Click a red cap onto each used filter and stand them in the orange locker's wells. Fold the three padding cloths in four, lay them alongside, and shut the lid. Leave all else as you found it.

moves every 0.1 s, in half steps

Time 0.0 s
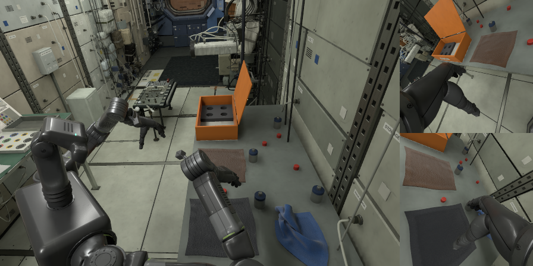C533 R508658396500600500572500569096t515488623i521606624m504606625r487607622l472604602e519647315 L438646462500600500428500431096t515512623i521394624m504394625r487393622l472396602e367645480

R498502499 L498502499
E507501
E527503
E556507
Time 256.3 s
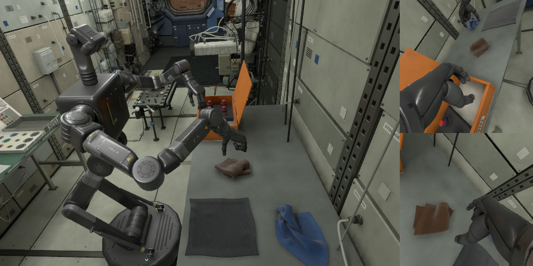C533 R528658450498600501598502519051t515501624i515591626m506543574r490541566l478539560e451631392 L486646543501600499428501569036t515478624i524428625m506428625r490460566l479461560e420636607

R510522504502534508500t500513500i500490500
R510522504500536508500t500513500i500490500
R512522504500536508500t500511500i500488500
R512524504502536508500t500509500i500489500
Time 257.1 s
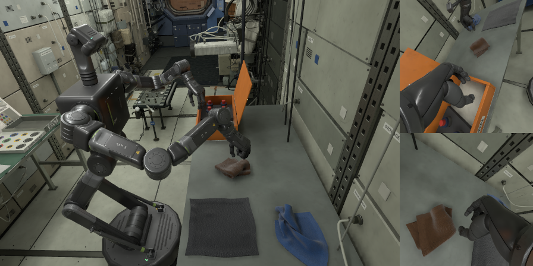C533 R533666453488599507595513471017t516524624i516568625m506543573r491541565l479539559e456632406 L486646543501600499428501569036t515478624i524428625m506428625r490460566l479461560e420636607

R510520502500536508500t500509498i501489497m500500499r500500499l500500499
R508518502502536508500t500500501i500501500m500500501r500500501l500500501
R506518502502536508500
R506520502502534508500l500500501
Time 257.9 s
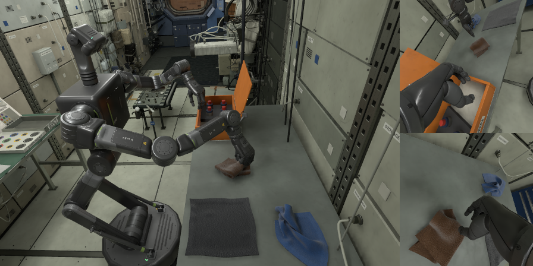C533 R537677454482597515574523437019t515523625i516570625m506544574r491540566l479539560e459631421 L486646543501600499428501569036t515478624i524428625m506428625r490460566l479461560e420636607

R500544498
R498528498
R498512498
hold
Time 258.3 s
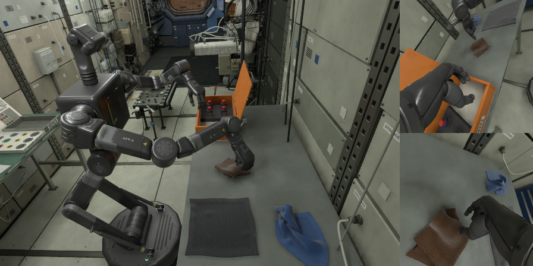C533 R537683454482597515574523437019t515523625i516570625m506544574r491540566l479539560e459633421 L486646543501600499428501569036t515478624i524428625m506428625r490460566l479461560e420636607

hold
hold
hold
R500516498
R500530496500502498500
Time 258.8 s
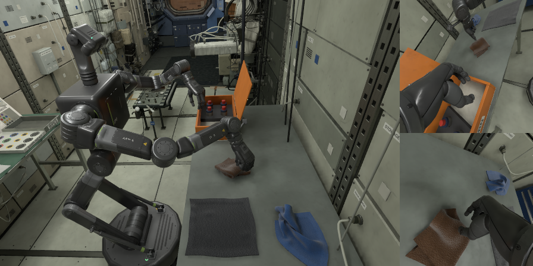C533 R537685454483597514574523437019t515523625i516570625m506544574r491540566l479539560e459633422 L486646543501600499428501569036t515478624i524428625m506428625r490460566l479461560e420636607

R500540496
R500538498
R500524498
R498510498
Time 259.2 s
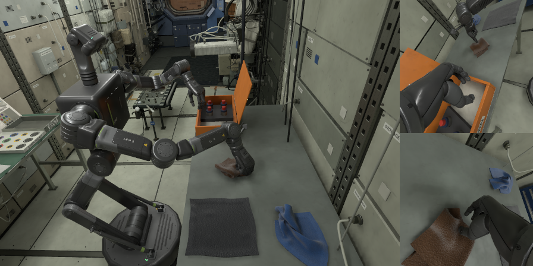C533 R538690454483598515574522436019t515524625i516570625m506544574r491540566l479539560e458636423 L486646543501600499428501569036t515478624i524428625m506428625r490460566l479461560e420636607

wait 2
R498502498t499499499
hold
R498504498
R498506498
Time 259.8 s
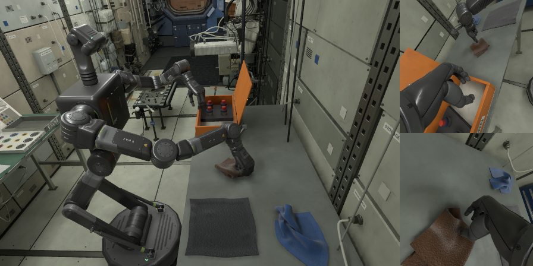C533 R537691454483598515574522436019t515523624i516570625m506544574r491540566l479539560e458636423 L486646543501600499428501569036t515478624i524428625m506428625r490460566l479461560e420636607

R498508498
R498510498
R498512498
R498512498
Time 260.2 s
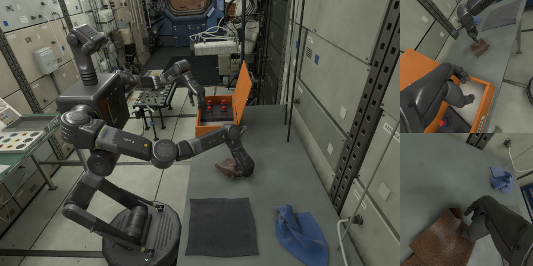C533 R537692454483598515574522436019t515523624i516570625m506544574r491540566l479539560e457637423 L486646543501600499428501569036t515478624i524428625m506428625r490460566l479461560e420636607

R498512500
R498512500t500501501
R498514498
R498500498
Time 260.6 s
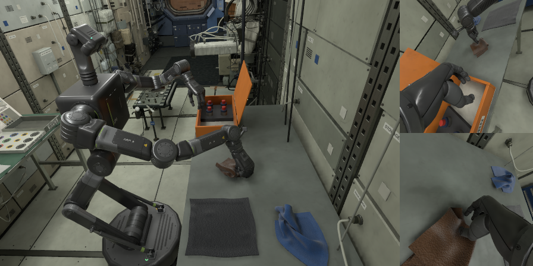C533 R538694454483598515574522436019t515523625i516570625m506544574r491540566l479539560e457637424 L486646543501600499428501569036t515478624i524428625m506428625r490460566l479461560e420636607

hold
hold
R498504498500500500500
hold
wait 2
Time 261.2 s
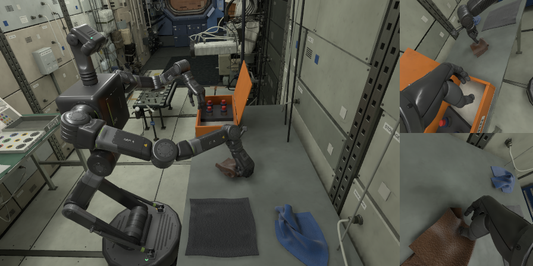C533 R538693454483597515574522436019t515523625i516570625m506544574r491540566l479539560e457637424 L486646543501600499428501569036t515478624i524428625m506428625r490460566l479461560e420636607

R496504498
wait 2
R498504498t500500499
R498506498
Rt500499499
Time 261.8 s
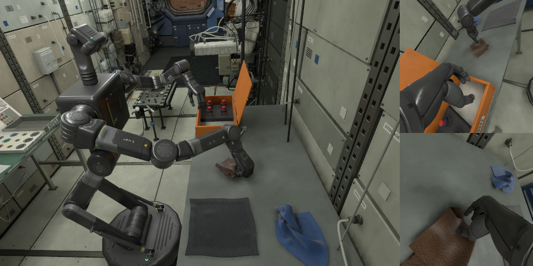C533 R537693454483597515574523436019t515523624i516570625m506544574r491540566l479539560e457637424 L486646543501600499428501569036t515478624i524428625m506428625r490460566l479461560e420636607

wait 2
Rt500502501i499497500
Rt500503501
Ri500496500
Rt500505500i500495500
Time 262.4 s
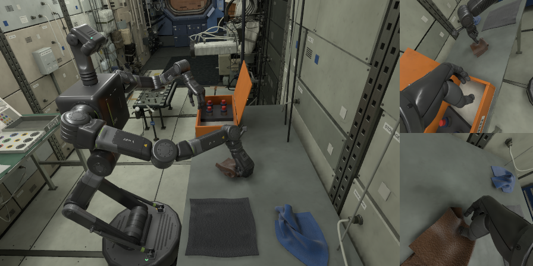C533 R537693454483597515574523436017t515524625i515567625m506544574r491540566l479539560e457637424 L486646543501600499428501569036t515478624i524428625m506428625r490460566l479461560e420636607

Rt500505500
R498504498t500506500i500496500
R498504498500500500500t500506500i501495500
Rt500507499
